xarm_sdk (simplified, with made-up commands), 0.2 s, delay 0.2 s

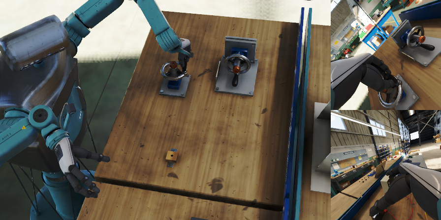R 452 -426 439, 87 -2 -49, 8 -98 18, 96, tips 15 -12 123, 21 106 124, 4 106 125. L 511 320 160, 0 0 -100, -12 -99 0, 17, tips 15 -30 124, 23 -62 125, 6 -62 125. Base. Camera 852 -1076 1507, -20 63 -75, 97 22 -7
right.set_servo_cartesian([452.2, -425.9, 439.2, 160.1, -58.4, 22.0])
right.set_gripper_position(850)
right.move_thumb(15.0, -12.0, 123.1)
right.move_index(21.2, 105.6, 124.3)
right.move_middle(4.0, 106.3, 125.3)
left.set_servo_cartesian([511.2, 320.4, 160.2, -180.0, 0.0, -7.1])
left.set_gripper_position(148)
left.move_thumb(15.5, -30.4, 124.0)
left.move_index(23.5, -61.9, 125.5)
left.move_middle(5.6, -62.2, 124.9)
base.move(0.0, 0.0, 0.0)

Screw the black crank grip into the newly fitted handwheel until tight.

right.set_servo_cartesian([452.1, -425.6, 439.9, 160.0, -58.4, 22.0])
left.set_servo_cartesian([511.8, 320.9, 160.2, -180.3, -0.3, -62.5])
left.set_gripper_position(15)
left.move_thumb(17.6, -51.1, 117.1)
left.move_index(21.8, -51.6, 122.0)
left.move_middle(5.4, -53.8, 121.3)
